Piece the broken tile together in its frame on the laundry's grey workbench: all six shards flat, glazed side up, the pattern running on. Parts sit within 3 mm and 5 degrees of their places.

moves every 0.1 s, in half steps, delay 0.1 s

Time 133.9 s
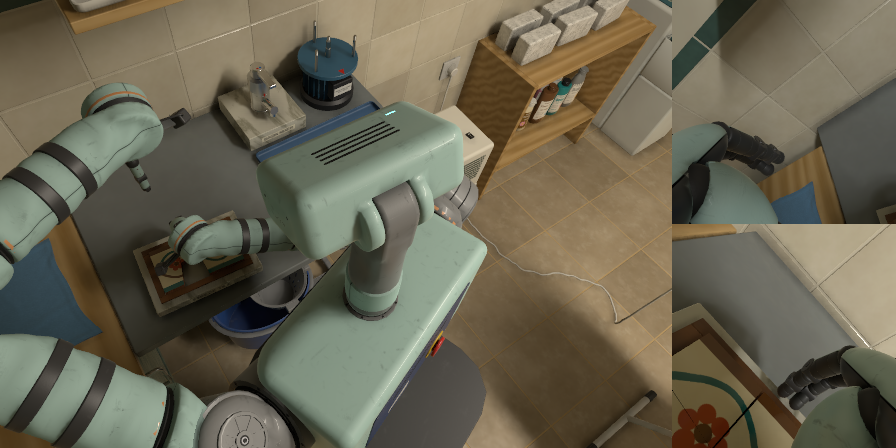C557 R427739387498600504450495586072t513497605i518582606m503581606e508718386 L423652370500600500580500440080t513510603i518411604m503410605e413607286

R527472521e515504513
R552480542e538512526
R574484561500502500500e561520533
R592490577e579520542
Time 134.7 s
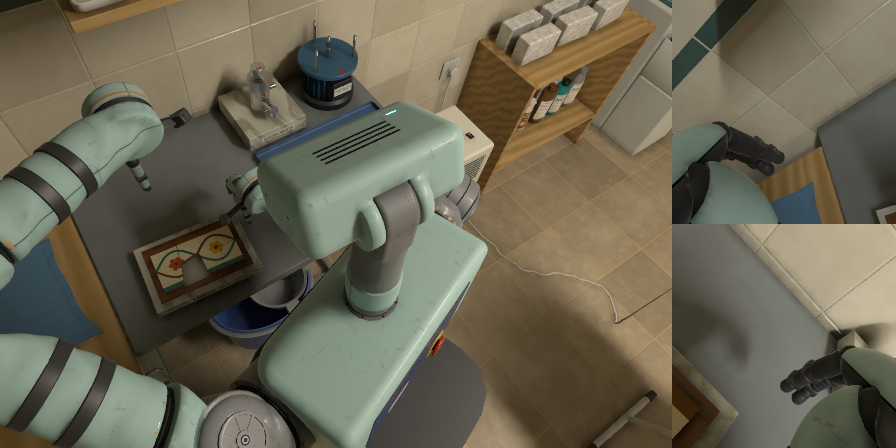C557 R460733415498600503451496587077t513495605i518584606m503584606e540723402 L423652370500600500580500440080t513510603i518411604m503410605e413607286

R608496592e619470550
R606498592501502498500e621458542
R605496589498504499500e618448533
R607496590
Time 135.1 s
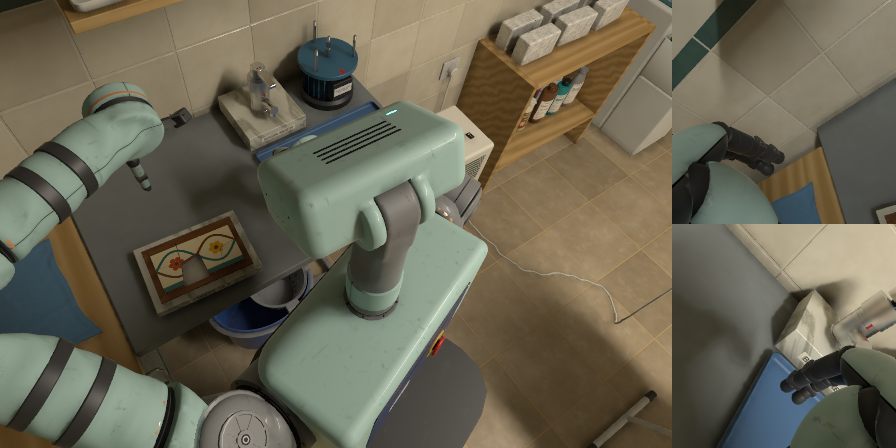C557 R484733436498600502453497588077t513495605i518584606m503584606e567713411 L423652370500600500580500440080t513510603i518411604m503410605e413607286

R607496590
R605496589501502498500
R605496589501504498500
R605496589
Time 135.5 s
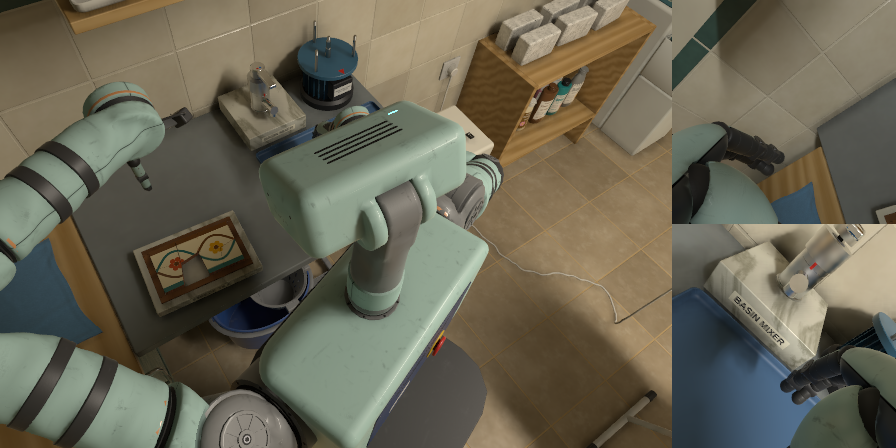C557 R511733459499600501454498589077t513495605i518584606m503584606e589700411 L423652370500600500580500440080t513510603i518411604m503410605e413608286

R606498587500502500500
R602502584
R597506581
R577512564502504499500e512492493
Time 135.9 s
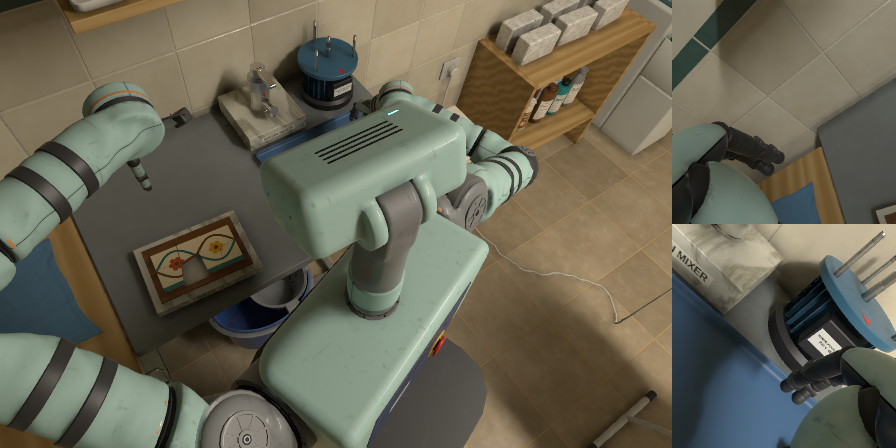C557 R533734478498600501455498589077t513495605i518584606m503584606e600691408 L423652370500600500580500440080t513510603i518411604m503410605e413608286

R554520543e500508494
R531528524
R514526508
R504514501500500500500
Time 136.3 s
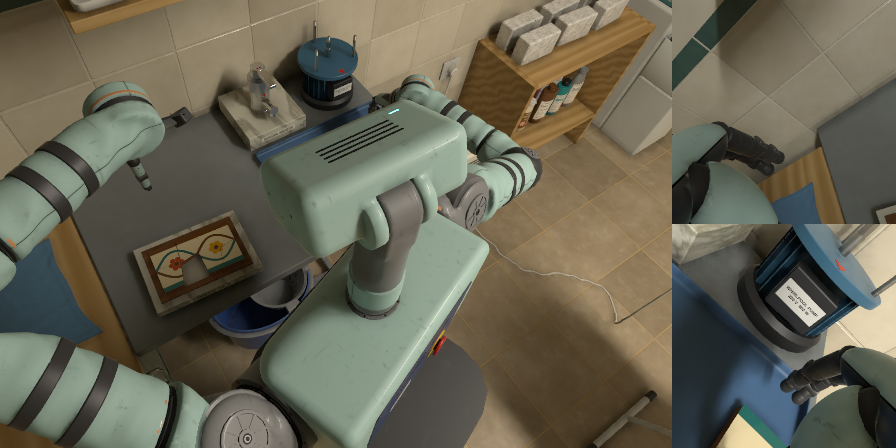C557 R539741483499600501456498590077t513495605i518584606m503584606e599692407 L423652370500600500580500440080t513510603i518411604m503410605e413608286

hold
hold
hold
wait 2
R497496495
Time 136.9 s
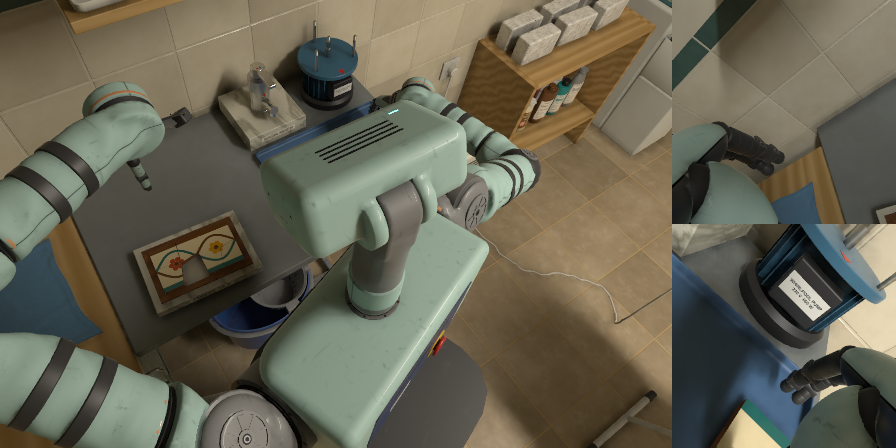C557 R539741483499600501456498590077t513495605i518584606m503584606e599693407 L423652370500600500580500440080t513510603i518411604m503410605e413608286

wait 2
R501496496
hold
Rt500502500i500498500m500498500
R505506497501500498500i500499500m501500500
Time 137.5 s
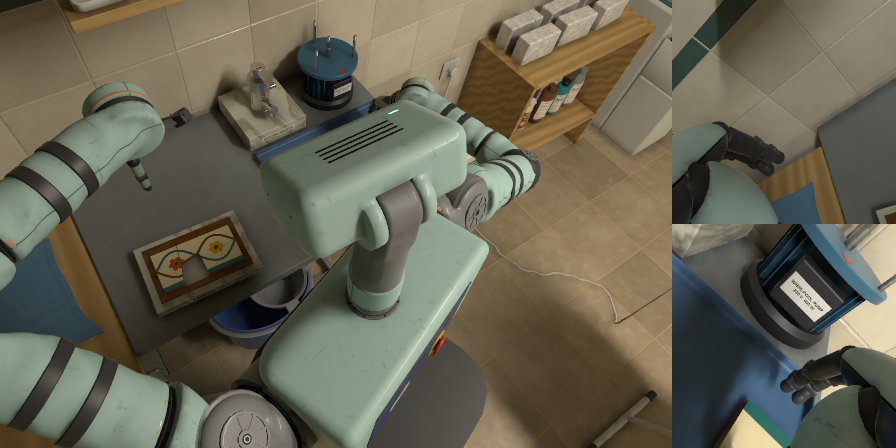C557 R539741483499600501456498590074t513496605i518582606m503583606e599693407 L423652370500600500580500440080t513510603i518411604m503410605e413608286

R509514497t500506501i500497501m500498500
R507516496t500502500i500498500m500497500
R503514497t500503501i500498500m500499500
R501512498t500499499i500502499m500499500
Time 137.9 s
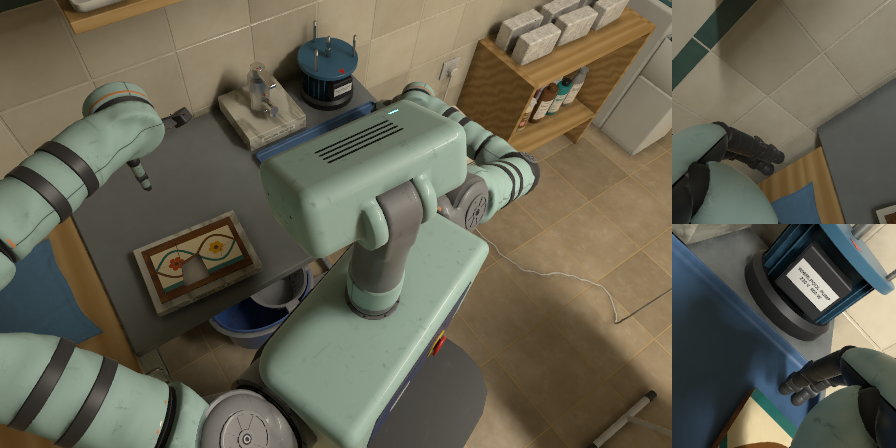C557 R540745483499600501456499590069t513499605i518580606m503581606e599694406 L423652370500600500580500440080t513510603i518411604m503410605e413608286

R501510498i500502500
R501504498t500505501i500498501m500498500
Rt499500500i500499500m500500499
Rt500505501i500496500m500498500
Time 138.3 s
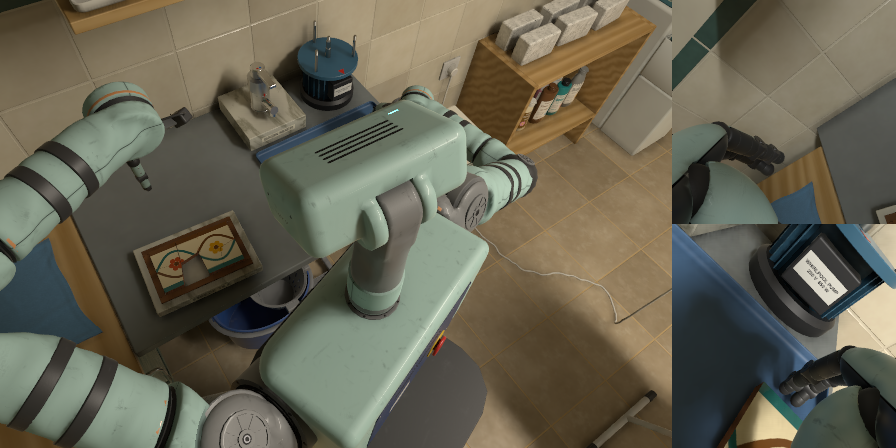C557 R540747483499600501456499590067t513501605i518580606m503580605e598695406 L423652370500600500580500440080t513510603i518411604m503410605e413608286

R501496496t500509500i500494500m500497500
Rt500497499i500502499m500500501
Rt500497500i500502500m500499500
R499498498t500498499i500499499m500495500
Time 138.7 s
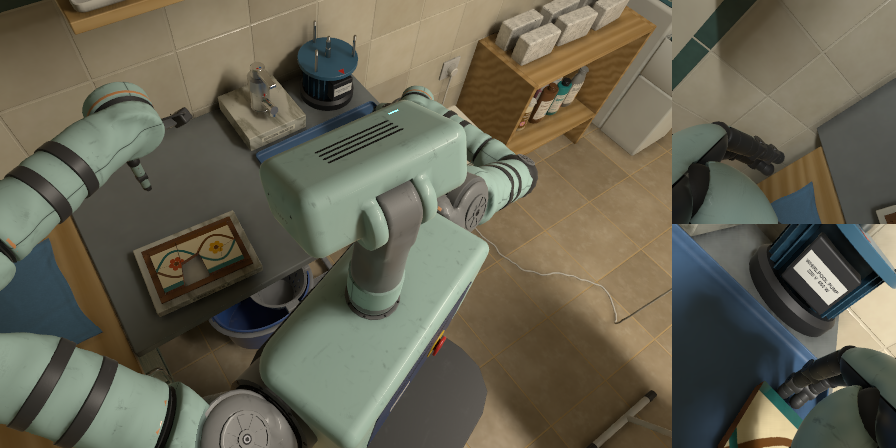C557 R540747483499600501456499590065t513502605i518579606m503579606e599695406 L423652370500600500580500440080t513510603i518411604m503410605e413608286

R499500498t500507499i500491499m500489499
Ri500490499
Rt500503500i500495500m500495500
Ri500499500m500499500
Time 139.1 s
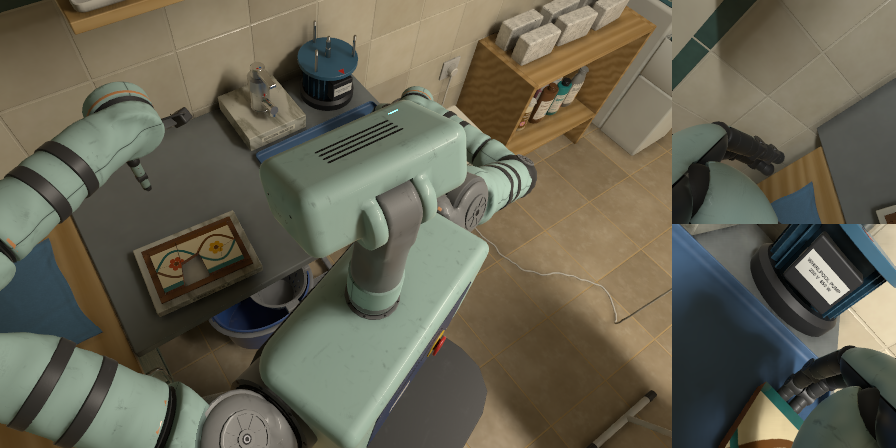C557 R540747483499600501456499590053t513506605i518571605m503571605e598696406 L423652370500600500580500440080t513510603i518411604m503410605e413608286

Rt500508500i500496500m500499500
Rt500513499i500493500m500497499
Rt500515499i500491500m500496499
R501490498i500490500m500494499
R501478498t501514499
R497464491500494500500
R487450481500486500500
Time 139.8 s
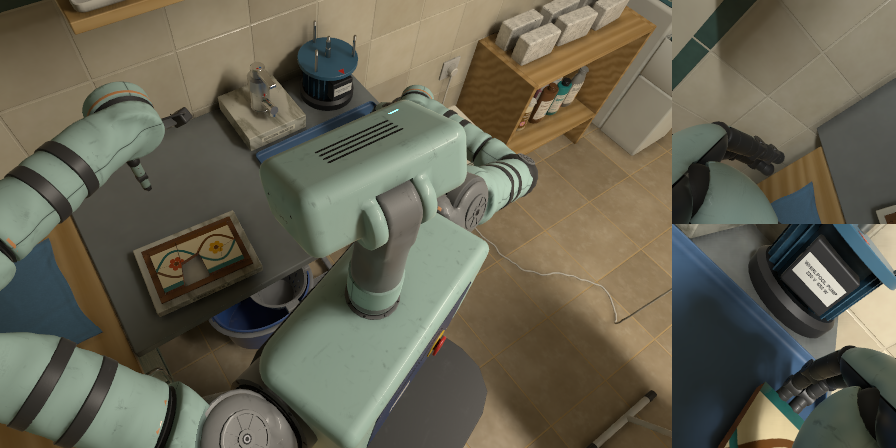C557 R539743482499600501454499589051t513507605i518571606m503571605e600693406 L423652370500600500580500440080t513510603i518411604m503410605e413608286

R469448464500472500500
R449462441500456500500
R429474423500440500500e504484507
R416482409500428500500e494490515
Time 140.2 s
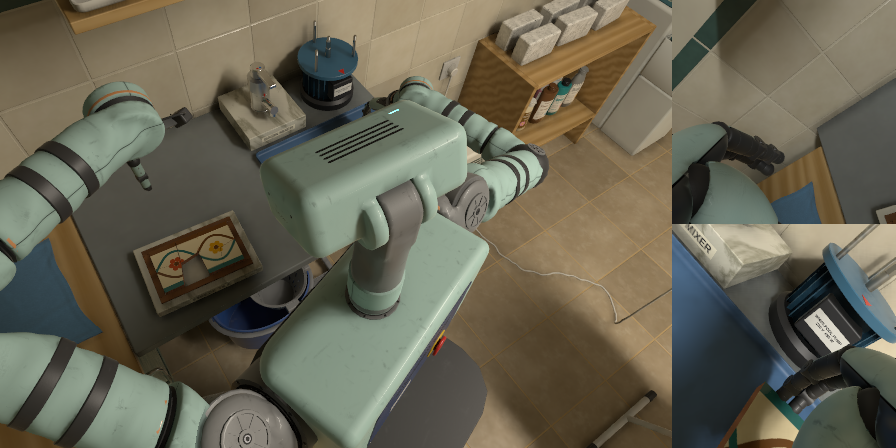C557 R528735471500600502428499570051t513507605i518571606m503571605e602688408 L423652370500600500580500440080t513510603i518411604m503410605e413608286

R410488403498422501500e485492523
R409490400498420501500e472496531
R409492400498420501500e460504536
R409494400498420501500e446512540
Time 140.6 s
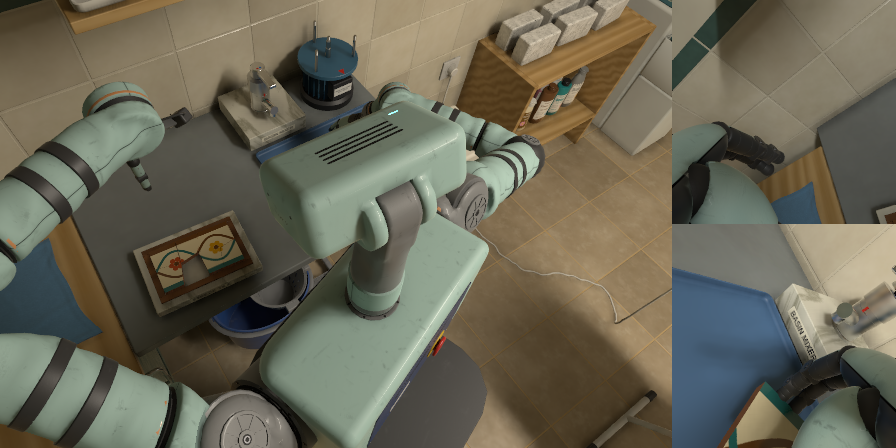C557 R511734452499600501403499524051t513507605i518571606m503571605e596687414 L423652370500600500580500440080t513510603i518411604m503410605e413608286

R409494398498420501500e433518545
R409494398498420501500e418526545
R409496400498420501500e400532541
R407494400498420501500e385532537
